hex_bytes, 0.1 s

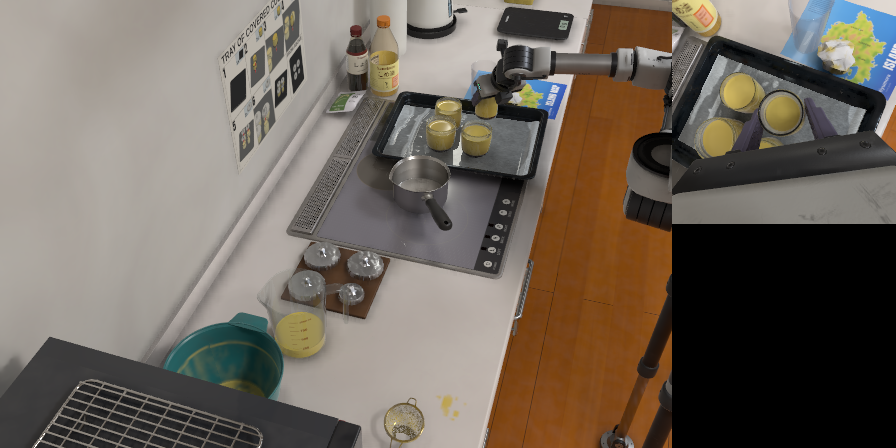R 326 1081 1631, -16 80 58, 96 -1 28, 55. Base. Camera 1196, -4 67 74, 100 6 0

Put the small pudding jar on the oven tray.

7DB7FA873800800800964800800800
